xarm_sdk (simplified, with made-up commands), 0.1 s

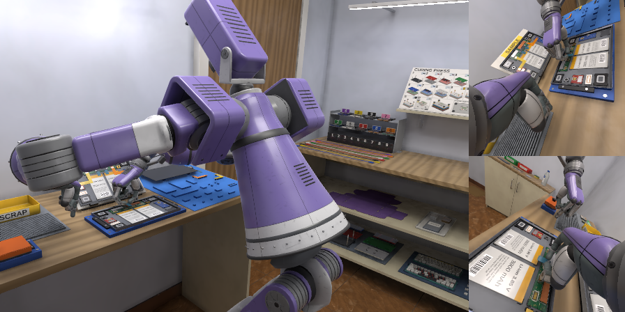R 469 143 827, -11 8 -99, 2 100 7, 0, tips 17 35 106, 18 57 108, 7 43 69, -10 41 61. L 452 335 860, -1 1 -100, -70 71 2, 0, tips 21 -44 80, 17 -47 124, 7 -43 74, -10 -40 66. Base. Camera -536 728 1316, 64 -72 -25, -74 -67 5
right.set_servo_cartesian([468.8, 143.2, 826.8, 175.8, -6.5, 179.4])
right.set_gripper_position(1)
right.move_thumb(17.2, 35.2, 106.2)
right.move_index(18.4, 57.2, 107.9)
right.move_middle(6.7, 43.4, 68.8)
right.move_ring(-9.8, 41.2, 60.6)
left.set_servo_cartesian([452.2, 335.0, 859.8, 179.0, 0.0, -135.4])
left.set_gripper_position(0)
left.move_thumb(20.9, -44.0, 80.3)
left.move_index(17.5, -46.8, 124.2)
left.move_middle(6.6, -43.3, 73.9)
left.move_ring(-9.7, -39.9, 66.1)
base.move(0.0, 0.0, 0.0)

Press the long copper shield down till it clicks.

right.set_servo_cartesian([467.8, 147.2, 819.8, 175.5, -6.3, 179.3])
right.set_gripper_position(0)
right.move_thumb(17.2, 37.2, 105.3)
right.move_index(18.3, 55.0, 106.8)
right.move_middle(6.6, 43.4, 68.7)
right.move_ring(-9.8, 40.6, 60.6)
left.set_servo_cartesian([452.1, 334.5, 859.6, 179.0, 0.0, -135.4])
left.move_thumb(21.8, -44.3, 80.4)
left.move_index(17.2, -46.9, 124.3)
left.move_middle(6.6, -43.3, 73.8)
left.move_ring(-9.4, -40.6, 66.3)
base.move(0.0, -0.2, 0.0)
